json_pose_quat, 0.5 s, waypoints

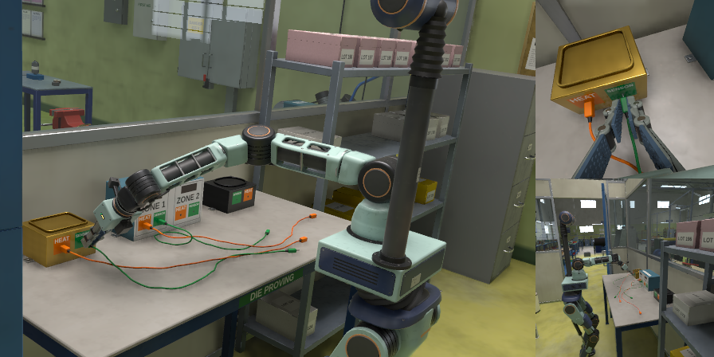R 666 391 884, 70 0 -72, 0 -100 0, 11. Base. Camera -566 1318 1515, 56 -78 -27, -79 -61 11
{"arm": {"position": [0.666, 0.391, 0.884], "rotation": [0.000, -0.927, -0.002, -0.376], "gripper": 0.011}, "base": [0.000, 0.000, 0.000]}

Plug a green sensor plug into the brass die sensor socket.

{"arm": {"position": [0.689, 0.390, 0.884], "rotation": [-0.002, -0.920, -0.002, -0.392], "gripper": 0.000}}
